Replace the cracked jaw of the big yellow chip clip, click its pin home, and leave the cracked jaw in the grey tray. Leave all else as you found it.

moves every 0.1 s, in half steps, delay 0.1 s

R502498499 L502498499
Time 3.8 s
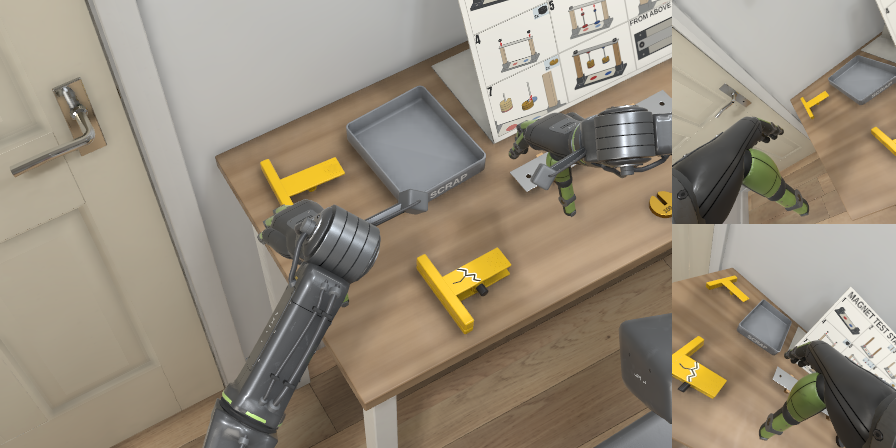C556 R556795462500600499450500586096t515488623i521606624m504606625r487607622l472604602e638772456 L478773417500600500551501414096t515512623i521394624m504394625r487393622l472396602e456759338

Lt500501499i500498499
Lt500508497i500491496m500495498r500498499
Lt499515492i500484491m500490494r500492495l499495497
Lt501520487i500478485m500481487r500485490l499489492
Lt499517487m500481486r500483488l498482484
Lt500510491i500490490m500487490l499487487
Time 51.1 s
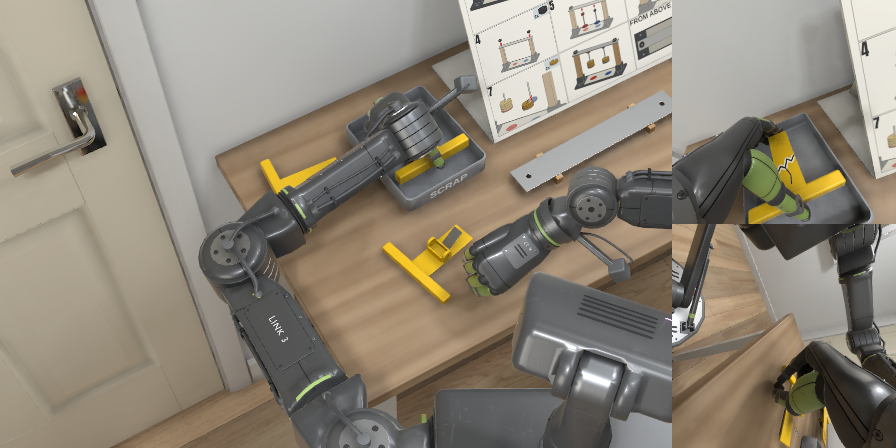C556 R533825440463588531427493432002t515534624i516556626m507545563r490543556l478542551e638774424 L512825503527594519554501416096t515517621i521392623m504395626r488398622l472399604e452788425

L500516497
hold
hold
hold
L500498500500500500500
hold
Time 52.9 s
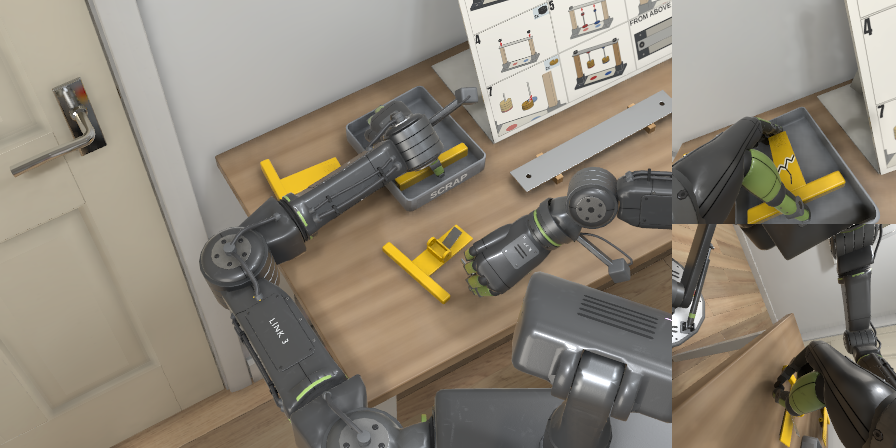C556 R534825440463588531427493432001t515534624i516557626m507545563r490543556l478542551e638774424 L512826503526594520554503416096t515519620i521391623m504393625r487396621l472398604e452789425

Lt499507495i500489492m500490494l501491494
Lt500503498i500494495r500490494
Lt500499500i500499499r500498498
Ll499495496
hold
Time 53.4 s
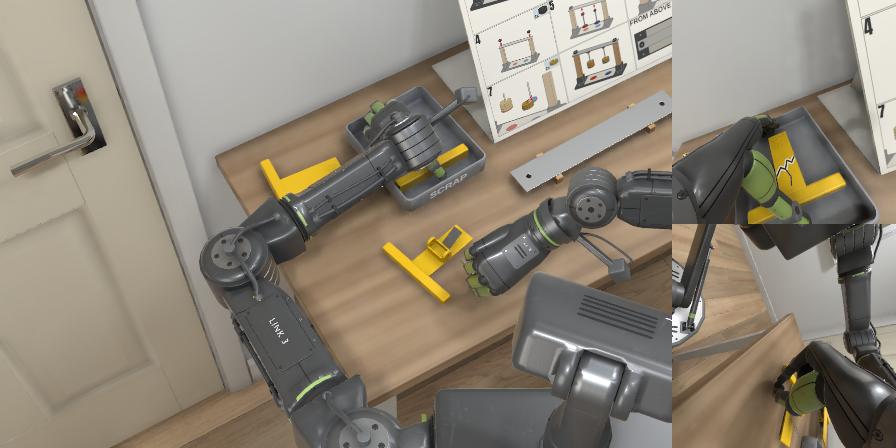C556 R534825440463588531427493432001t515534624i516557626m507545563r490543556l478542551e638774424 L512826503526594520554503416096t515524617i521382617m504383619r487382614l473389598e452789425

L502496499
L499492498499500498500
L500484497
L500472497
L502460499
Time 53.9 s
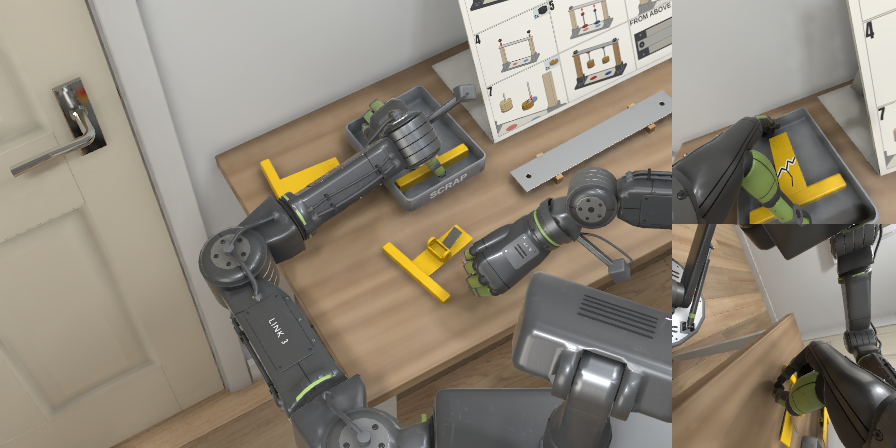C556 R533825440463588531427493432001t515534624i516557626m507545563r490543556l478542551e638774424 L512824503527594519554502416096t515524617i521383617m504383619r487382614l472387596e452788425

L502452499
L491460495498504501500
L471480487498510501500
L454494481498522501500
L444498479500538503500
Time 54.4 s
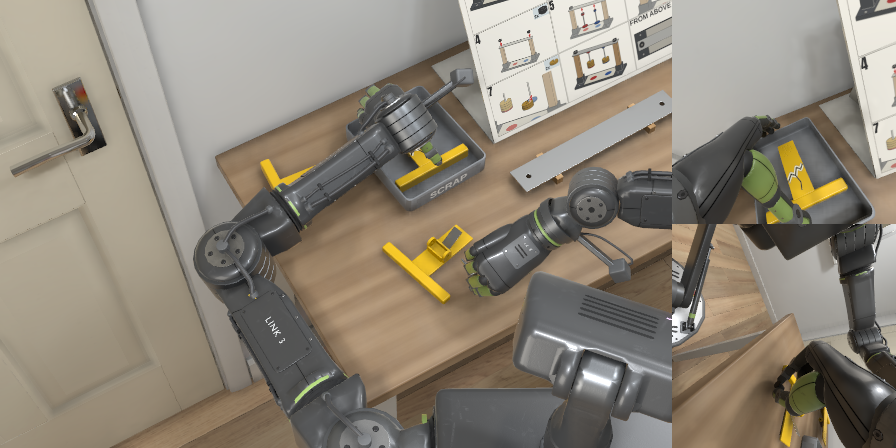C556 R534825440463588531427493432001t515534624i516557626m507545563r490543556l478542551e638774424 L508816501527595517549501413096t515524617i521383617m504383619r487382614l472387596e447785422

Re500500500 L441498478500550503500e434500448
L440498477498554504500
L439496475499556506500
L439498475501558504500
L437498477502558506500
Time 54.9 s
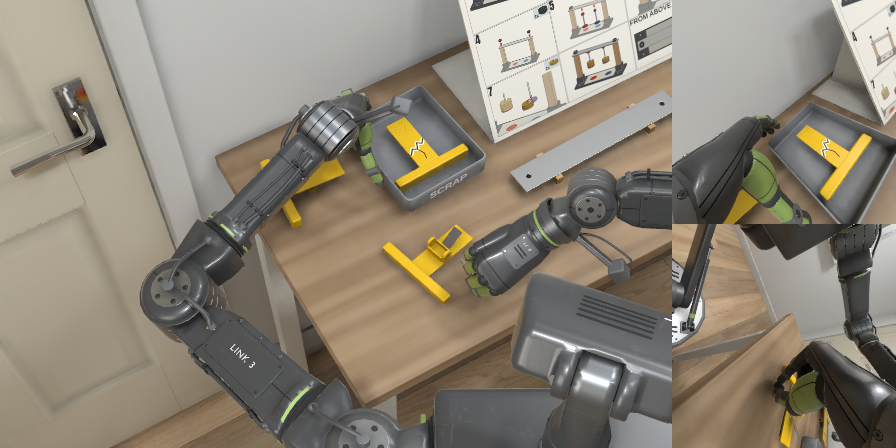C556 R533825440463588531427493432001t515534624i516557626m507545563r490543556l478542551e638774424 L490816494528596501499501400096t515524617i521383617m504383619r487382614l472387596e432786408

L437498477502556506500
L439500475502558506500
L440502474504558505500
L441504476504558505500
L441506476504558505500
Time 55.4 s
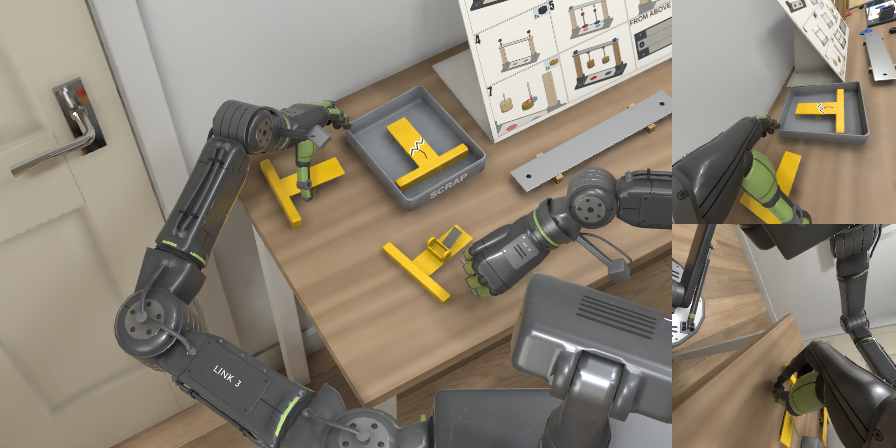C556 R533825440463588531427493432001t515534624i516557626m507545563r490543556l478542551e638774424 L474817488522597491453503412096t515524617i521383617m504383619r487382614l472387596e428788402

L444508476504554505500
L451510478505548503500
L461512480505540503500e506496511
L470510486503526503500
L480506491501514502500
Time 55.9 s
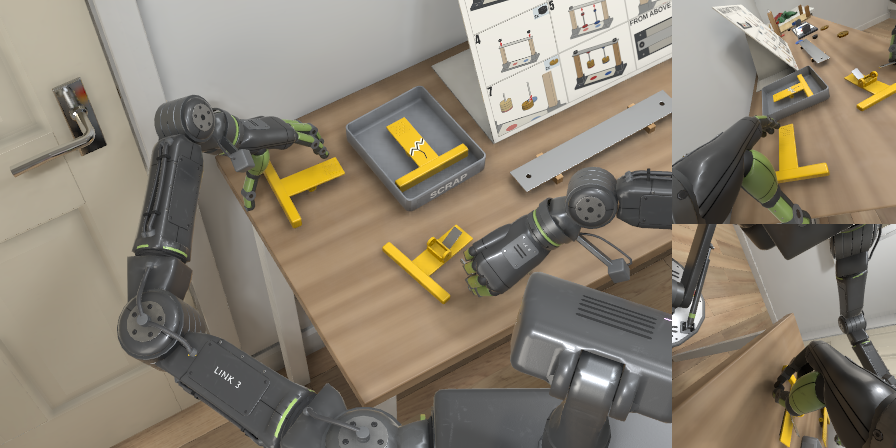C556 R533825440463588531427493432001t515534624i516557626m507545563r490543556l478542551e638774424 L460821482514598486420503441096t515524616i521383617m504383619r487382614l472387596e429788404

hold
L500498497
hold
hold
hold
L518492506500506500500
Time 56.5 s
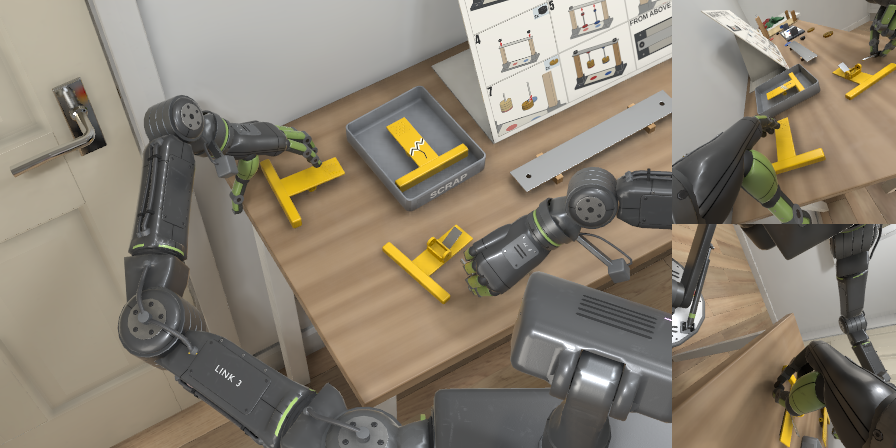C556 R533825440463588531427493432001t515534624i516557626m507545563r490543556l478542551e638774424 L458821481513598486418503443096t515524616i521383617m504383619r487382614l472387596e429789404

L534488516500512500500
L545488523500518500500
L545490523501520502500
L538496518501516502500
L527500511500510500500
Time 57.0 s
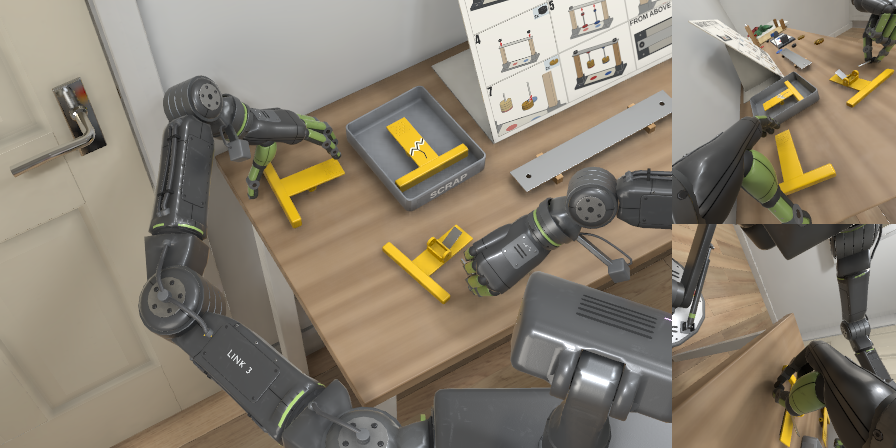C556 R534825440463588531427493433001t515534624i516557626m507545563r490543556l478542551e638774424 L468820487511598485411503455096t515524616i521383617m504383619r487382614l472387596e438788414

L514502504
L504498499500502500500
hold
hold
hold
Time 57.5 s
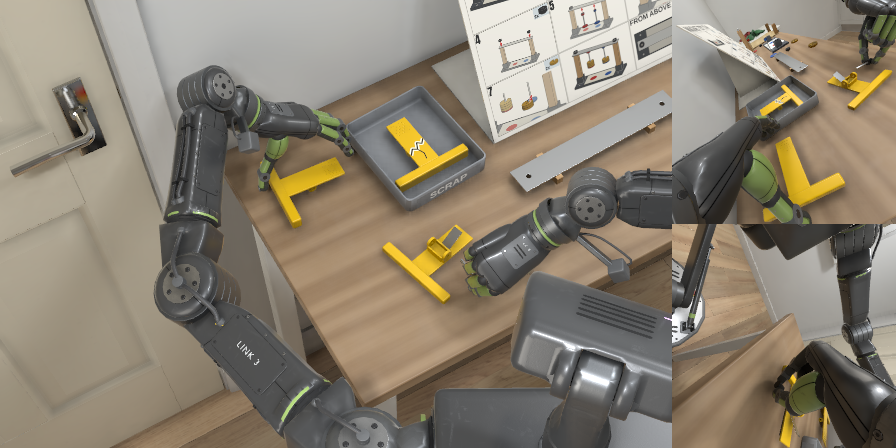C556 R533825440463588531427493432001t515534624i516557626m507545563r490543556l478542551e638774424 L470820488511598484410503457096t515524616i521383617m504383619r487382614l472387596e439788416

L502514499
L500528497
L500534497502500499500
L500528497
L502516499
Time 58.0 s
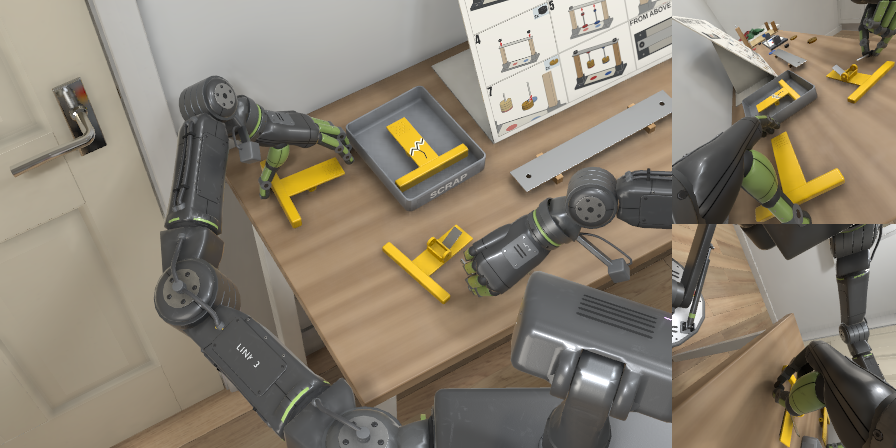C556 R533825440463588531427493432001t515534624i516557626m507545563r490543556l478542551e638774424 L469827488512598485410504457096t515524616i521383617m504383619r487382614l472387596e439791415

L502504499
hold
hold
Lt500497502i500505503m500505503r500504503l500505504
Lt500495503
Li500505503m500505503r500504503l500509506
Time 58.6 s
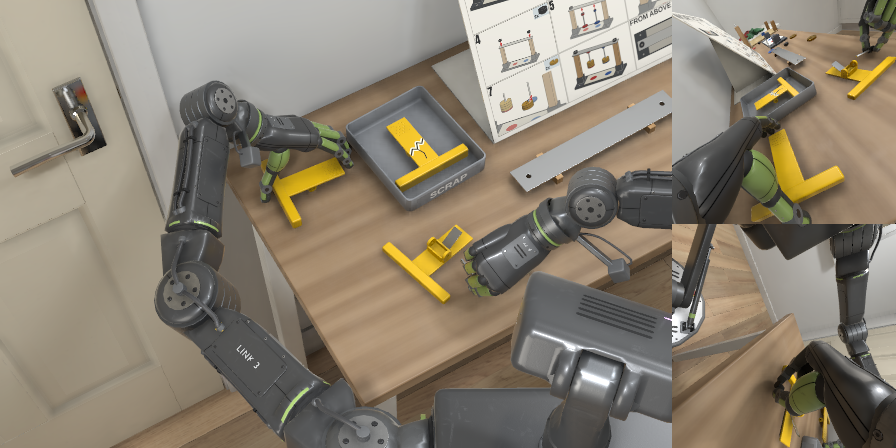C556 R533825440463588531427493432001t515534624i516557626m507545563r490543556l478542551e638774424 L469828488511598485410504457096t515521618i521386619m504386621r487385617l472391599e439791415

Lt500497502i500504503m500505503r500505503l500508505
Lt500498501i500504503m500504503r500505503l500505503
Li500506503m500505503r500505503
Lt500495503i500508503m500505502r500505502
Li500503501m500506501r500505501
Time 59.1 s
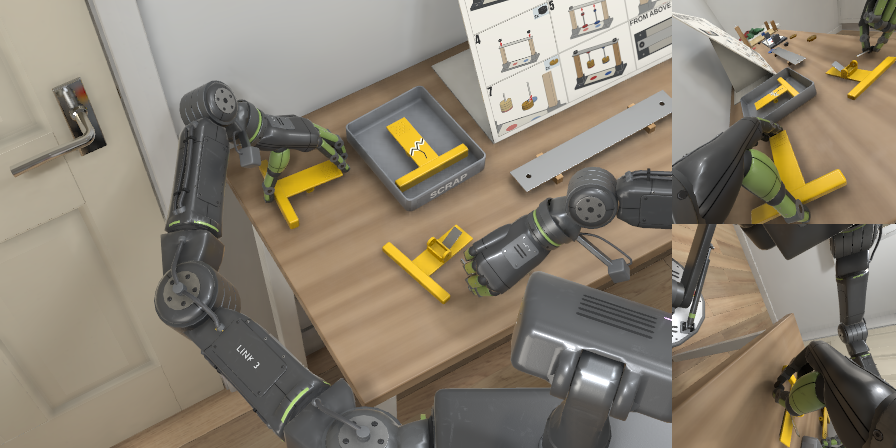C556 R533825440463588531427493432001t515534624i516557626m507545563r490543556l478542551e638774424 L469828488512598485410504457096t515518620i521393623m504393625r488392621l472398603e439791415

Lt500499500i499500500m500505500r500505501l500497498
Lt500493503i500501501m500499500r500505500l500496498
Lt500486504i500506502m500501500
Lt500480506i500510503m500503501r500502500
Lt500479505i499511503m500506501l500501501
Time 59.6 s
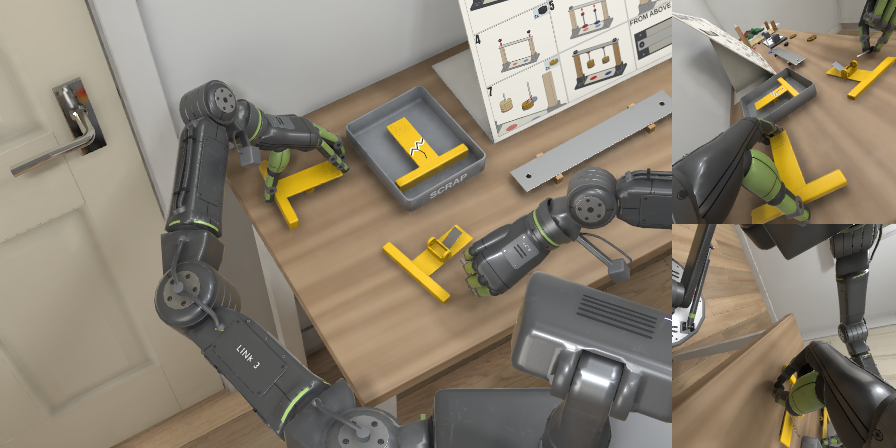C556 R533825440463588531427493432001t515534624i516557626m507545563r490543556l478542551e638774424 L469827488511598485410504457096t515517621i521392623m504394625r488398621l472394601e439791415

hold
Ll500502501
hold
Ll500501501
L503496497l500502501
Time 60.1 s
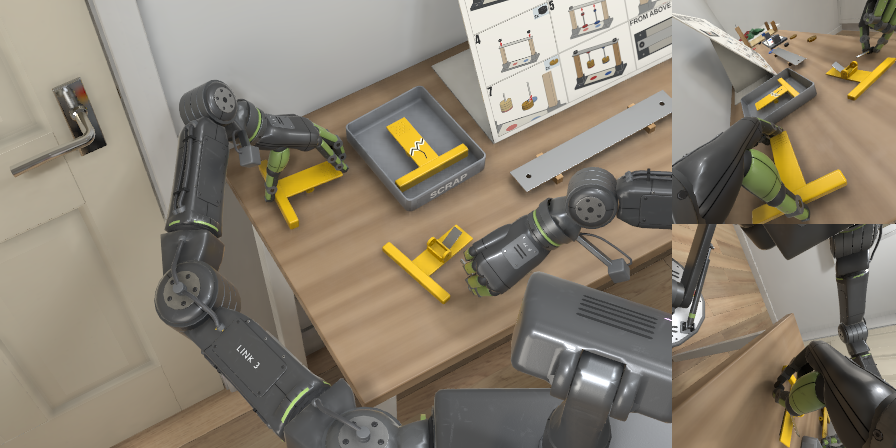C556 R533825440463588531427493432001t515534624i516557626m507545563r490543556l478542551e638774424 L469827488512598485410504457096t515517621i521393624m504395626r488398621l472398604e439791415

L503492497
L503484497i500510503l500499500
R502496499 L503474497l499496498
R499494506500492503500 L508458494500498500500
R497492513498484501500 L518444488497492500500m501507501l500501501
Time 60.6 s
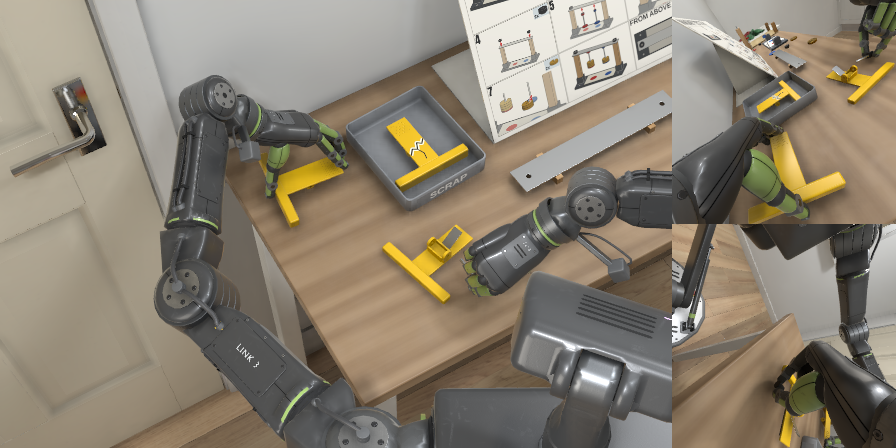C556 R533824441461587529429492430001t515534624i516557626m507545563r490543556l478542551e638775424 L471821487512598484410504456096t515514622i522398625m503392625r488399621l472396603e439789415

R494492515500478500500 L545442473493484498500i499507502m501508501l500501500e479478484
R493490516500476500500 L573452456491476495500i499498499m502514501
R494492512500480500500 L591472444489472493500t499481504i499499500m502521501r500505500l500497498
R496496508500486500500 L600490439488470492500m502520501l500495497
R498498504 L605502435488470492500m502515501
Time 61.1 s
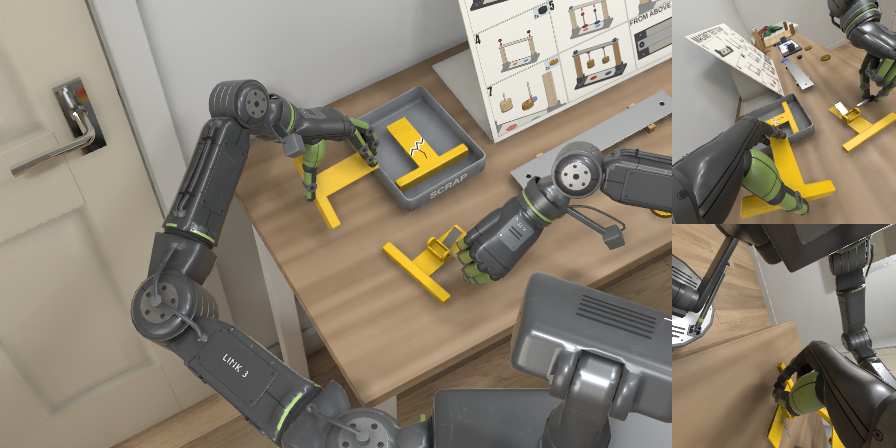C556 R531823444457588522442492419001t515534624i516557626m507545563r490543556l478542551e632780427 L492813475521596480423503436086t515503625i521403627m504402626r488403621l472395601e431788407

R501500502501498502500 L603506437488470492500m502517501
R502498499 L594510441490472490500t501489501i499506501m500501500r500503500
L579512451492476491500i500507500e492498491
L552512468495484494500t501494500i500506500m499500500r500503500e496498495
Lt500516497i500491497
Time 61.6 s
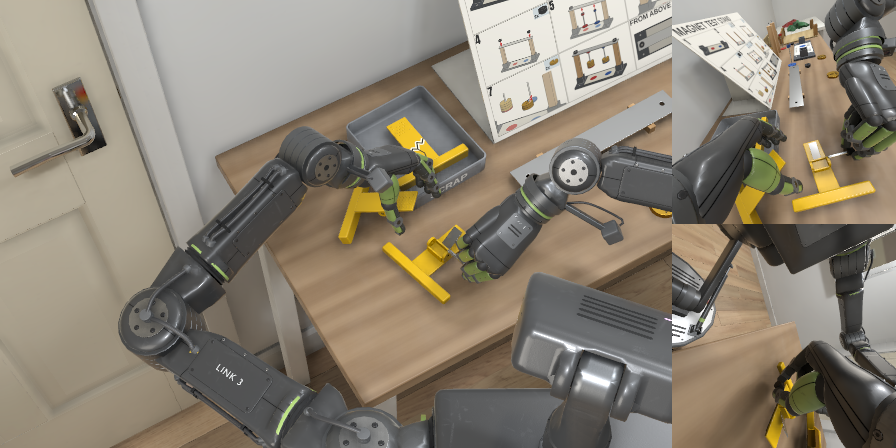C556 R531823444456587522443492418001t515534624i516557626m507545563r490543556l478542551e631780428 L512816463532592479438503422064t516487627i521410627m504407626r488406621l472393600e429788404

L505500496t500513497i500495498m500504499r500505500l500503502
Li500498498m500504499r500505500
Lt500500499i500504500m500505500r500505500l500503502
Lt500496500i500505500m500505500r500505500
L502498499t500495500i500506500m500505500r500505500
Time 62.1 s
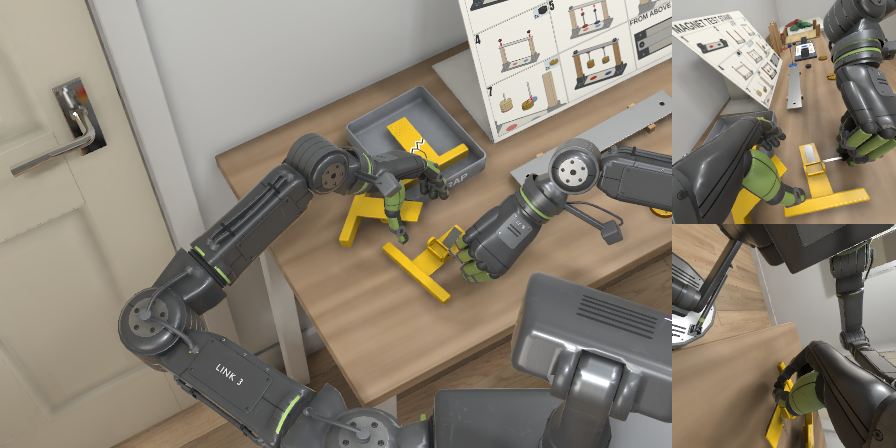C556 R531823444456587522443492418001t515534624i516557626m507545563r490543556l478542551e631780428 L512816463532592479438503422073t515498624i521408625m504413625r488413621l472397603e429789404

Lt500495500m500505500r500505500l500497498
Lt500496500i500505500m500505500r500505500
Lt500496500i500505500m500505500r500505500
Lt500496500i500505500m500505500r500505500l500498499
Lt500496500i500505500m500505500r500505500
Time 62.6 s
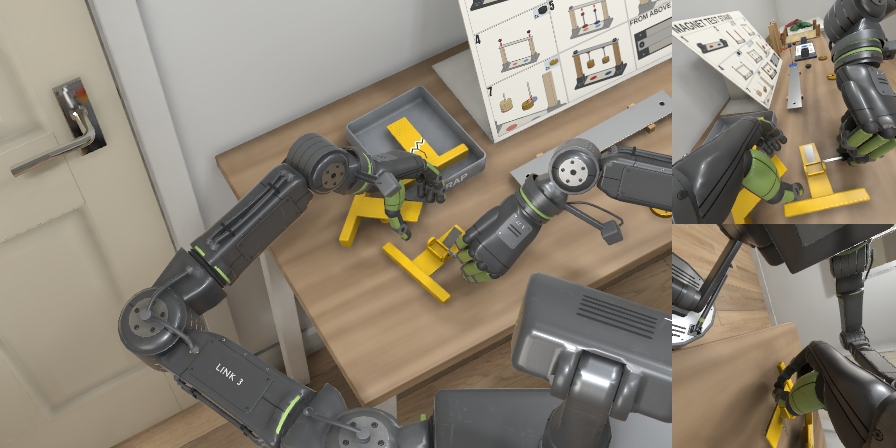C556 R531823444456587522443492418001t515534624i516557626m507545563r490543556l478542551e631780428 L512816463532592479438503422057t516491624i521417625m504422625r488421621l472393600e429789404

Lt500496500i500505500m500505500r500505500
Lt499496500i500505500m500505500r500505500
Lt499496500i500505500m500505500r500505500
Lt500496500i500505500m500505500r500505500
Lt500496500i500505500m500505500r500505500
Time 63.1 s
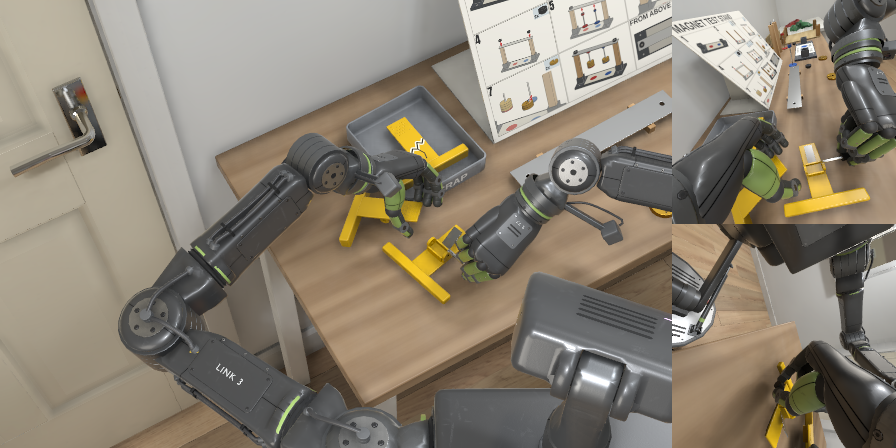C556 R531823444456587522443492418001t515534624i516557626m507545563r490543556l478542551e631780428 L512816463532592479438503422043t515485624i521425625m504430625r488429621l472393600e429789404

Lt500496500i500505500m500505500r500505500
Lt500496500i500505500m500505500r500505500
Lt500496500i500505500m500505500r500505500
Lt500496500i500505500m500505500r500505500
Lt500496500i500505500m500505500r500505500
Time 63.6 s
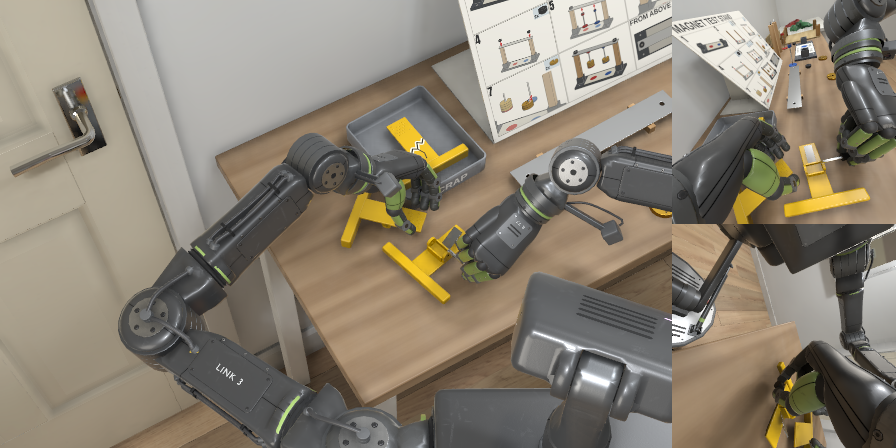C556 R531823444456587522443492418001t515534624i516557626m507545563r490543556l478542551e631780428 L512816463532592479438503422031t515480624i521432625m504437625r488436621l472393600e429789404

Lt500496500i500505500m500505500r500505500
Lt500496500i500505500m500505500r500505500
Lt500496500i501505500m500505500r500505500
Lt500496500i501505500m500505500r500505500
Lt500495500i500505500m500505500r500505500
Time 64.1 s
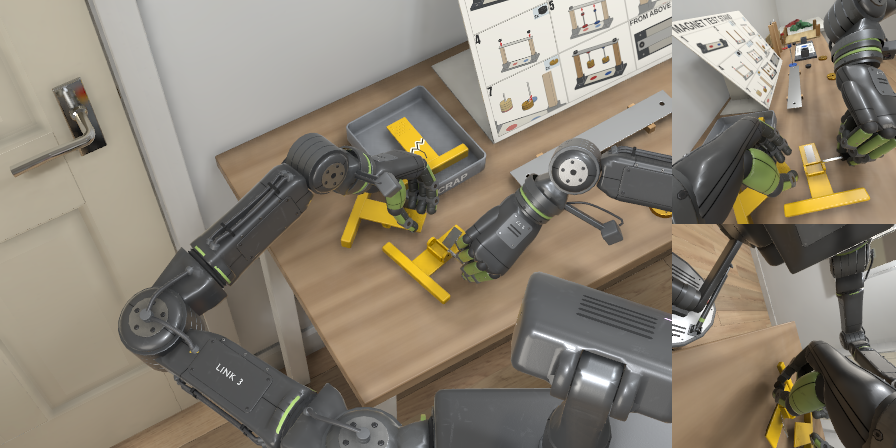C556 R531823444456587522443492418001t515534624i516557626m507545563r490543556l478542551e631780428 L512816463532592479438503422018t515475625i521439625m504444625r488444622l472393600e429789404

Lt500495500i500505500m500505500r500505500
Lt500495500i500505500
Lt500496500i500505500
Lt500495500i500506500
Lt500495500
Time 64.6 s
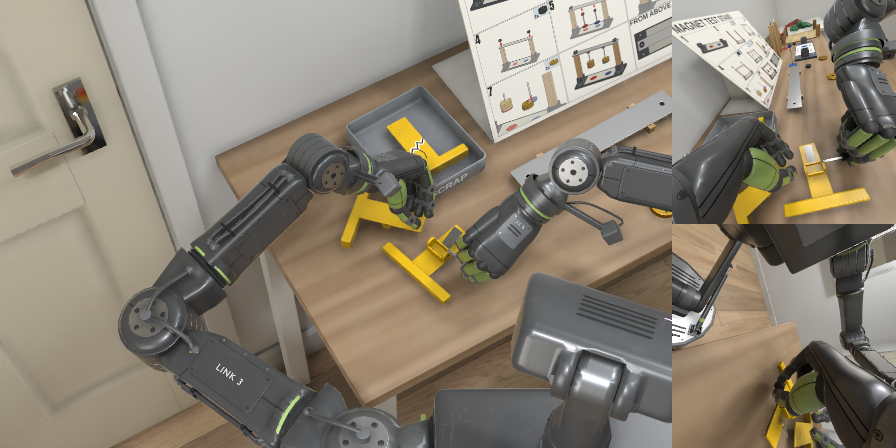C556 R531823444456587522443492418001t515534624i516557626m507545563r490543556l478542551e631780428 L512816463532592479438503422003t515467625i521448626m504449625r488449622l472393600e429789404

Lt500506500i500489500m500484500r500484500l500532509
R505498496 Lt500519499i500473499m500477500r500471501l500524508
R506496492 L502494499t500531500i500467500m500466500r500467500l501508504
R510496490 L503490497t500536500i500460500m500466501r500464500l501482495
R513496484 L502488499501502502500t500535495i500461493m500462496r500466495l501479491
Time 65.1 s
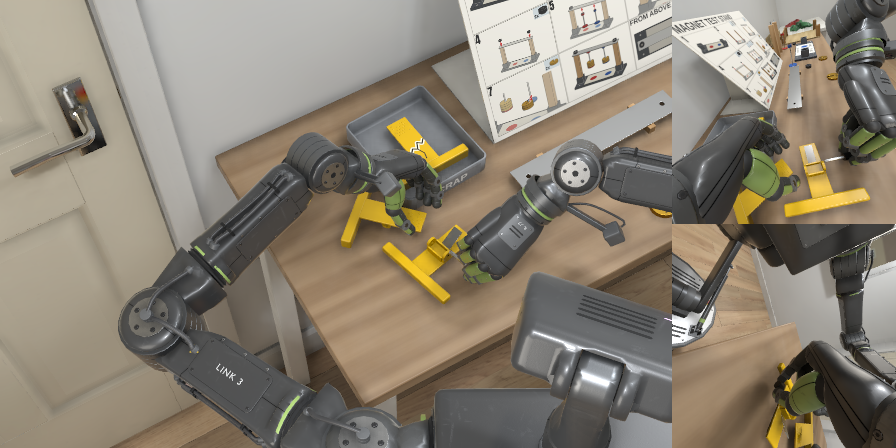C556 R532823443456587522443492418001t515534624i516557626m507545563r490543556l478542551e633780427 L512816464532592479438503422066t515495625i521413627m504414626r488412623l472406608e429789404

R514496479500502500500 L496486501501512502500t498528492i500470491m500469493r500475495l500480488
R514496476502504499500 L489486506503522503500t499517493i500484492m500480493r500484494
R512500480500504497500 L488488507505534503500r500490496
R509500485 L488492510505544503500t501503498l500496497
L486498511507548505500
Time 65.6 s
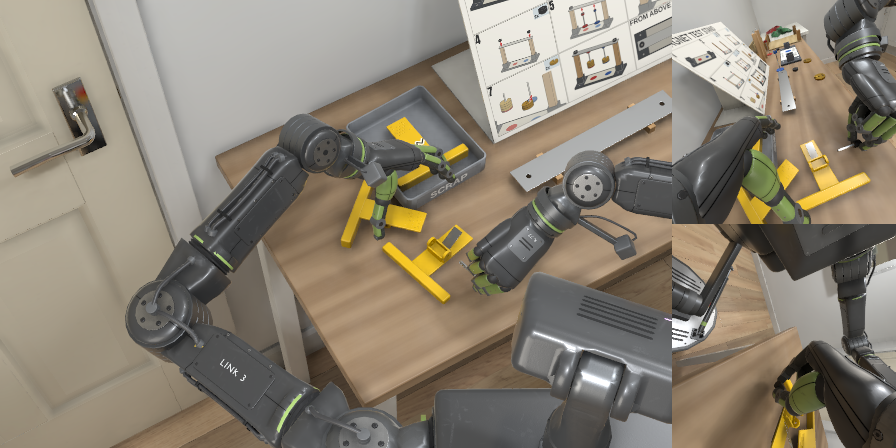C556 R535823439458588524441493420001t515534624i516557626m507545563r490543556l478542551e637779425 L509813465523594475421503439096t515523617i521383618m504383619r488383616l472387596e432789408

L485502510508550504500l500499499
L486508509508552504500
L486512509508552504500
L488512507510552502500e537498532
L488512507511552501500e535492531
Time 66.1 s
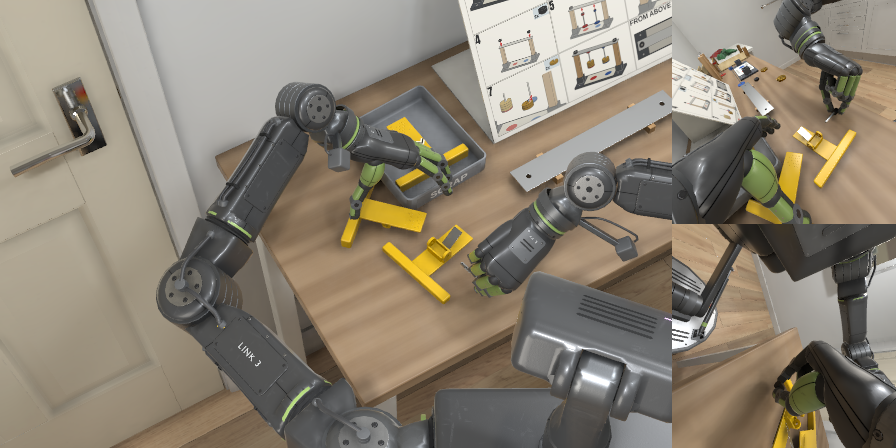C556 R535823439458588524441493420001t515534624i516557626m507545563r490543556l478542551e637779425 L504816468507596475401504488096t515523617i521383618m504383619r488382615l472387596e441790417

L488512507510550500500e538494531
L488512504508548501500e538498528
L490510503507544499500
L493510504507536499500
L494506502504524499500
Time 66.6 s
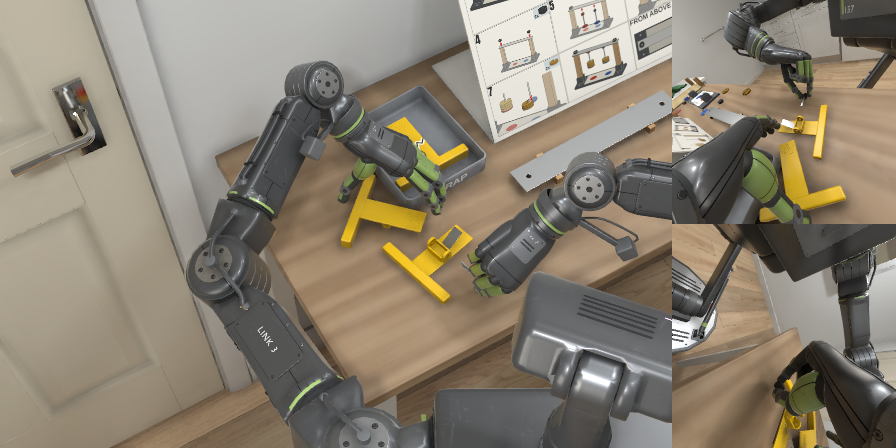C556 R535823438458588524441493420001t515534624i516557626m507545563r490543556l478542551e637779425 L501820470499598480403504525096t515523617i521383618m504383619r488382615l472387596e450789423

L496504501503514500500
hold
hold
L500498500500500500500
hold
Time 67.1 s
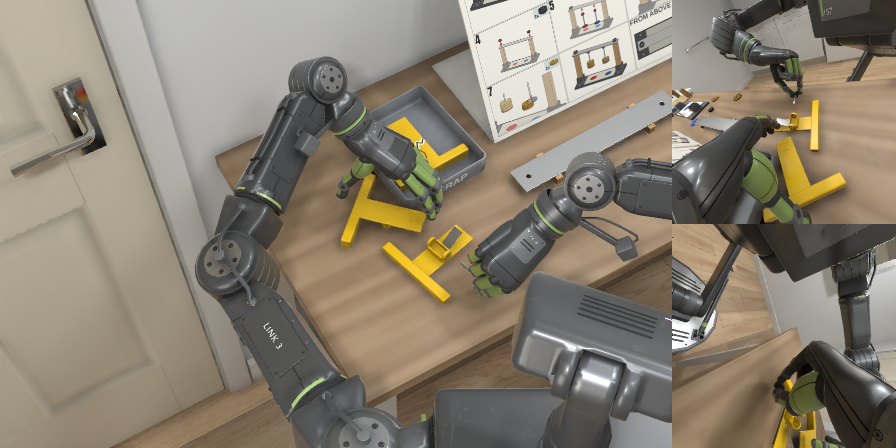C556 R535823438458588524441493420001t515534624i516557626m507545563r490543556l478542551e637779425 L500820471498598481405504531096t515523617i521383618m504383619r488382615l472387596e452789424

L500498497
hold
hold
hold
L500512497501500502500
L500528497
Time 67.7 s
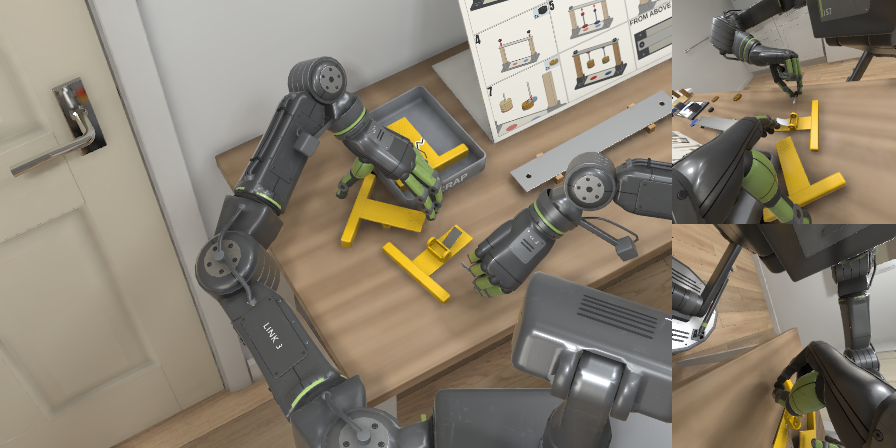C556 R535823438458588524441493420001t515534624i516557626m507545563r490543556l478542551e637779425 L500821471498598481405504531096t515523617i521383618m504383619r488382615l472387596e451790424

L502532496
L502528496
L500516497
hold
hold
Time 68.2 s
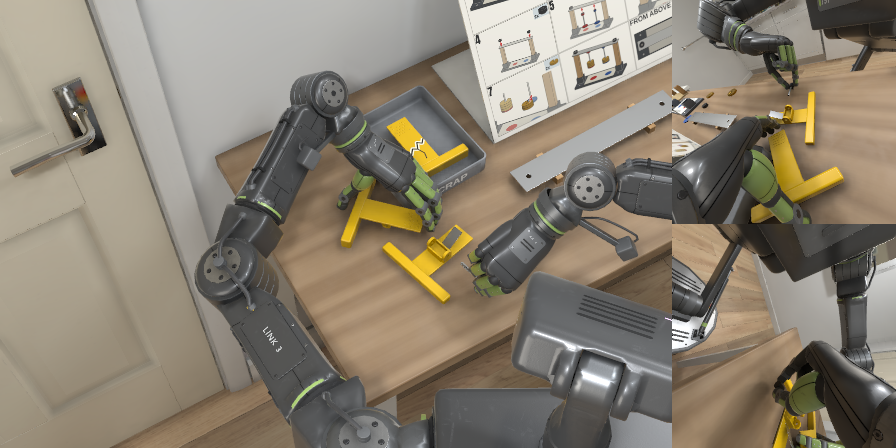C556 R535823438458588524441493420001t515534624i516557626m507545563r490543556l478542551e637779425 L500828470497598481405503531096t515523617i521383618m504383619r488382615l472387596e451793423

hold
Lt500495503i500505503m500505503r500506504l500505504
hold
Li500505503m500505503r500507504l500507505
Li500505503m500505503r500507503
Lt500499501m500505503r500507502
Lt500497502i500505503m500505503r500506502
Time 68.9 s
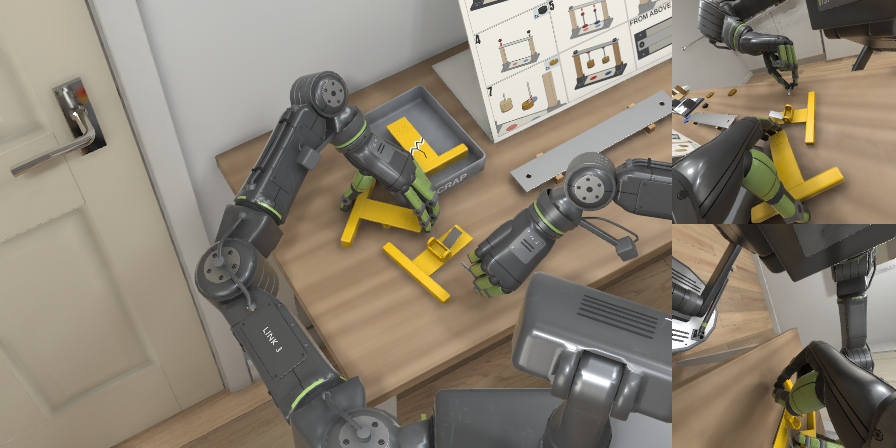C556 R535823438458588524441493420001t515534624i516557626m507545563r490543556l478542551e637779425 L500828470497598481405503531096t515518620i521390622m504391624r488392621l473394601e451793423

Lt500495503i500505503m500505502r500504501
Lt500496502i500501500m500506500r500506500
Li500502501m500501500r500503500
Lt500489503i499505502m500501500
Lt500482505i499509503m500503501
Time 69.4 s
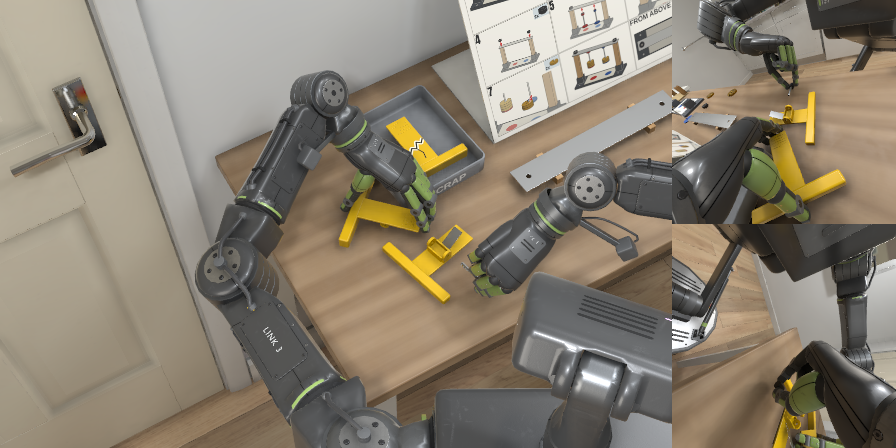C556 R535823438458588524441493420001t515534624i516557626m507545563r490543556l478542551e637779425 L500827470497598482405503531096t515517621i521391623m504393625r488399622l473394601e451793423

Lt500479505i499512504m500506501
Lm500507501
Li500512504
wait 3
L502496496
L502488496
L501480494
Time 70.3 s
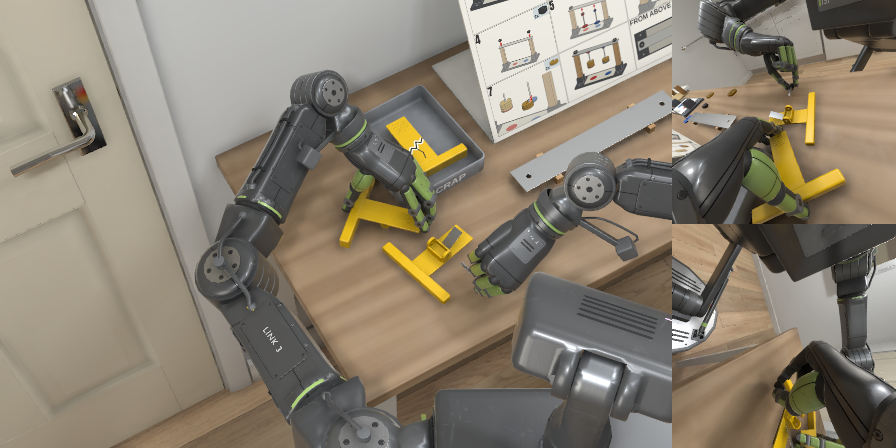C556 R535823438458588524441493420001t515534624i516557626m507545563r490543556l478542551e637779425 L500827470497598481405503531096t515515622i522392623m504393625r488398622l472395601e451793423

L499472493
L499466493
R502500499 L504466492500496500500
R502502499500502500500 L512472490496488501500
R500502500 L522478489494474502500
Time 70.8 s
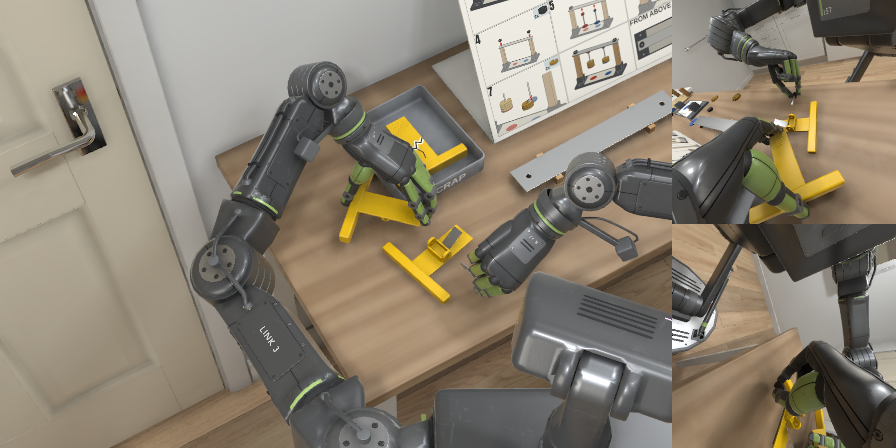C556 R535823439458588524440493420001t515534624i516557626m507545563r490543556l478542551e637779425 L501819468498598480404503527096t515515622i522392623m504393625r488398622l472395601e449790423

L527478488494462502500e476496483
L530480486491454502500e471494480
L531484485489448499500e469500478
L536492484489446499500e467502475
L537496482489446499500
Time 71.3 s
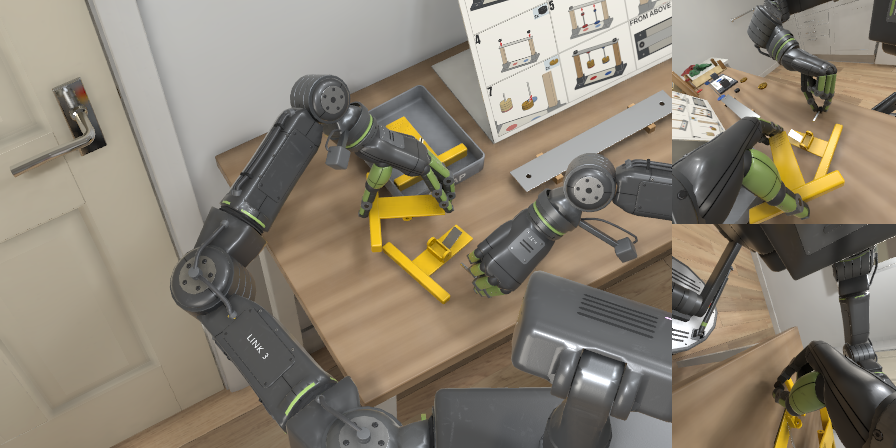C556 R535824439458588524440493420001t515534624i516557626m507545563r490543556l478542551e637779425 L510816465509596472402503480096t515515622i522392623m504393625r488398622l472395601e442790417

L536500481487448497500t500482504i499512504m501508501
L534502482489448496500
L533506483492450496500
R502500499 L529508484492454496500
L523508487493464495500
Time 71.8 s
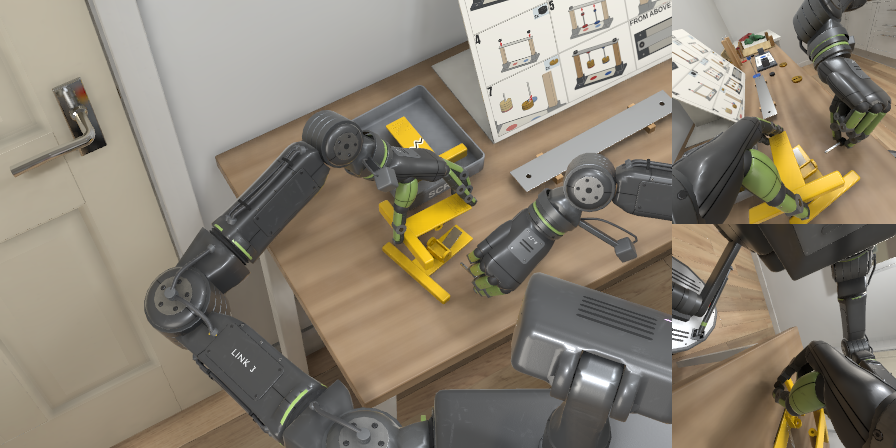C556 R535824439458588524440493420001t515534624i516557626m507545563r490543556l478542551e637779425 L519817461524593472419503441096t515515622i522392623m504394625r488398622l472395601e435790411

L520506489496476495500
L512504493499488498500
L506500495
L502498499500498500500
hold
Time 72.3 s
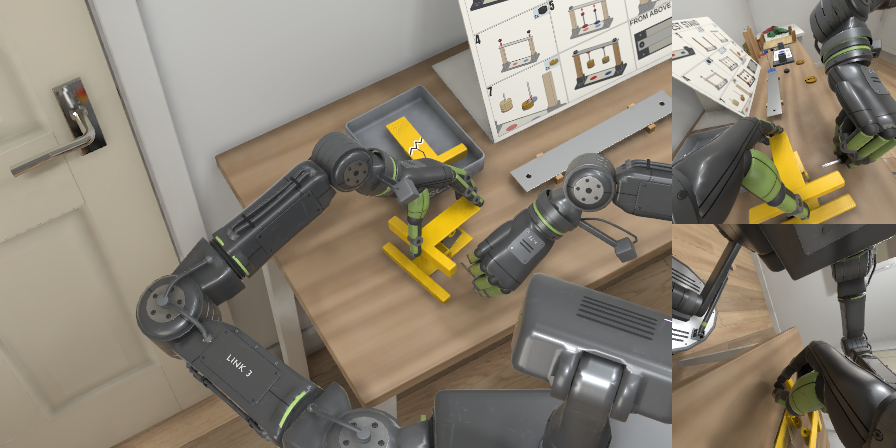C556 R535824439458588524440493420001t515534624i516557626m507545563r490543556l478542551e637780425 L521818460529592473427503432096t515515622i522392623m504394625r488398622l472395601e433791409

hold
hold
L500496490497498500500
L497496484492498499500
L494498479494498499500t501483504
L489502478
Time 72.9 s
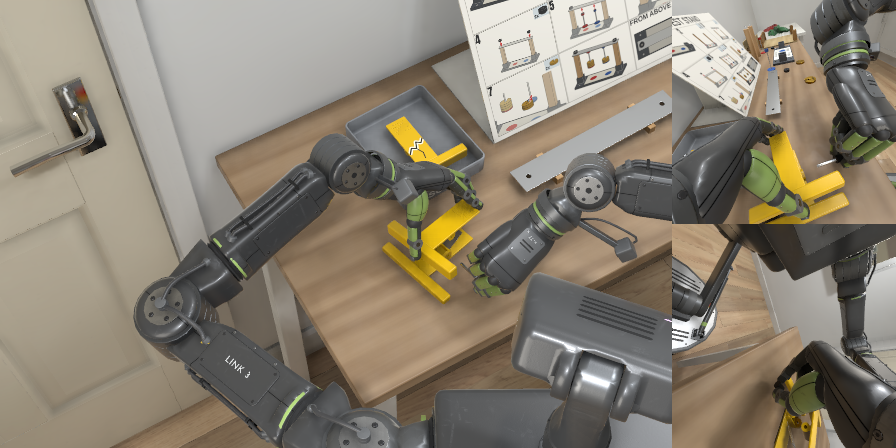C556 R535824439458588524440493420001t515534624i516557626m507545563r490543556l478542551e637780425 L520818457530591470428501431096t515515622i522392623m504394625r488398622l472395601e432791408

R499498498 L492504481
R498500501 L496506488
R498500501 L498508494
R498500501 L499508498
R497500503500498500500e493496504
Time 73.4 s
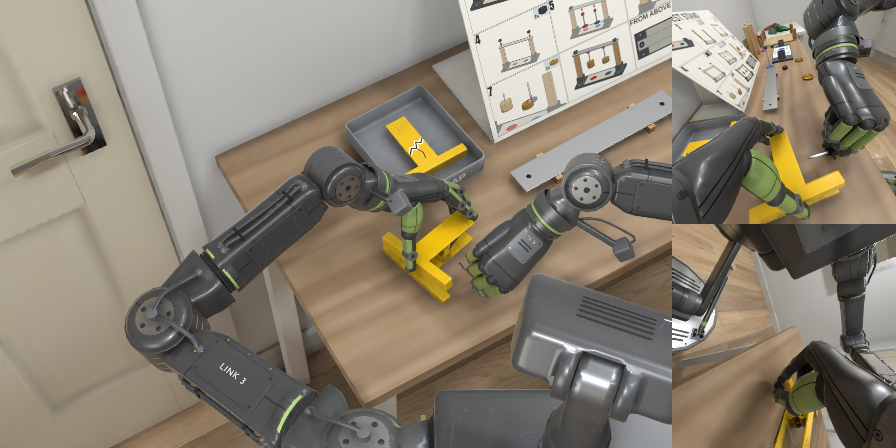C556 R534824439458588524440493420001t515534624i516557626m507545563r490543556l478542551e636780426 L519821455530591471428501431096t515515622i522392623m504394625r488398622l472395601e430792405

R498502504 L498500501
L498500501
R498502501 L498500501503500503500
R497500503500498500500 L502502499506500508500
R497500503 L505506496510500510500
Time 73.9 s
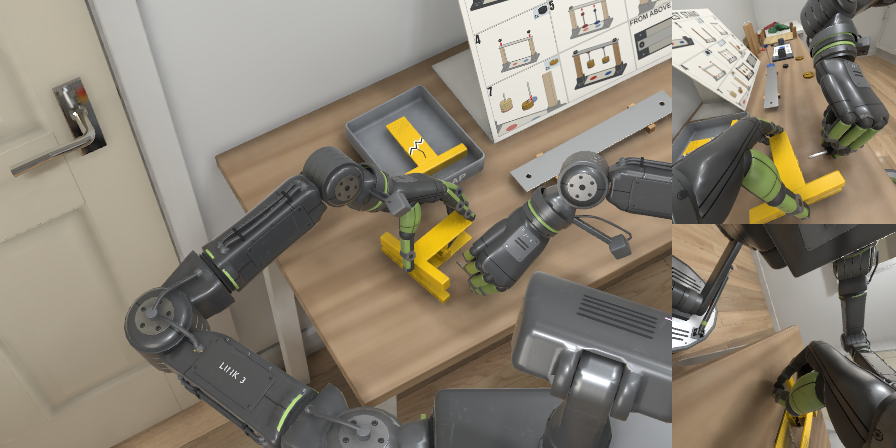C556 R533825440458588523441493419001t515534624i516557626m507545563r490543556l478542551e634780426 L518821455528592472428501431096t515515622i522392623m504394625r488398622l472395601e430791405

R498500501 L505510493510500510500
L505510493510500510500
L506510495509500508500
R502498499 L505510496
hold
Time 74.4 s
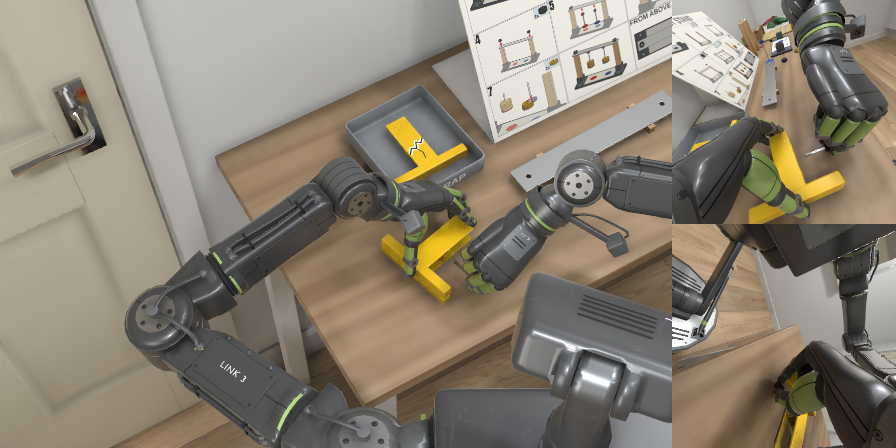C556 R533825441458588523441493419001t515534624i516557626m507545563r490543556l478542551e634780427 L519824455521596480428502431096t515515622i522392623m504394625r488398622l472395601e430791405

hold
hold
R500498500500498500500
R501498504500494500500
R499498508500492500500
R498498507499494498500
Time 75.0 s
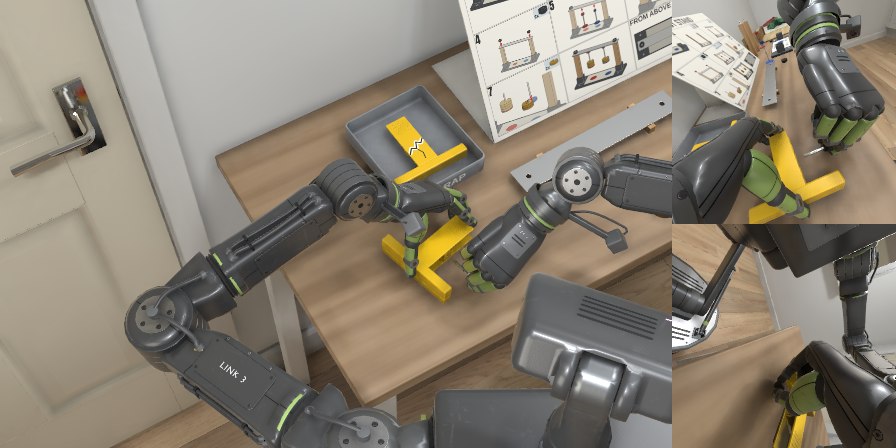C556 R532825442457588521445493417001t515534624i516557626m507545563r490543556l478542551e632781427 L519824455521596480428502431096t516515622i522392623m504394625r488398622l472395601e430791405

R497498505
R497498505
R498498504
R497498503
R495498504
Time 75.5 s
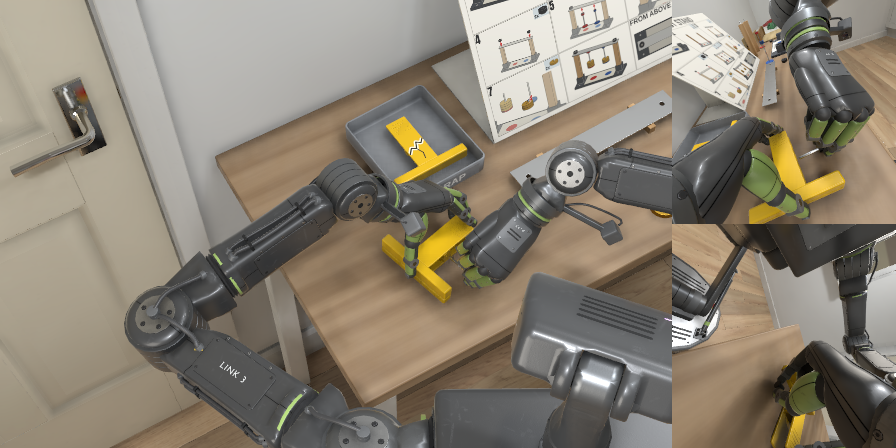C556 R531825443458588520445493417001t515534624i516557626m507545563r490543556l478542551e630781428 L519824455521596480428502431096t516515622i522392623m505394625r488398622l472395601e430791405

R495498504
R497498505
R497498505 Lt500484504m500507502
R495498507
R502498499 L502498499500500500500
